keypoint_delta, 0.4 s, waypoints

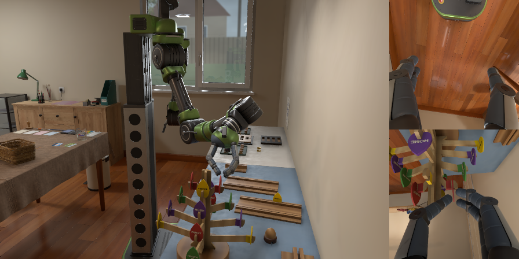R 84 341 842, -13 74 -67, 98 0 -19, 6, tips 0 -12 144, 12 12 146, -12 11 146. L -154 517 2047, 0 100 0, -100 0 5, 126, tips 0 75 145, 12 -74 147, -12 -74 147. Base. Camera 1404, 0 24 97, 100 0 0

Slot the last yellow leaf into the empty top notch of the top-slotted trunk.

R508525551512500496528499501t500496501i500503500m500504500 L500500500 B500500500
